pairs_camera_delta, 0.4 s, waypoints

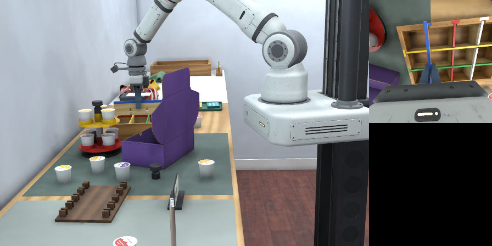R -179 -70 1874, 3 97 25, 1 -25 97, 4. Base. Camera 509, -3 -97 -25

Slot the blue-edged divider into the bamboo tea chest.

position x=+0 y=+5 z=+3 rotation rx=-0.1 ry=+0.4 rz=+0.0 grip=-4 | base forward=+0 left=+0 turn_left=+0.0
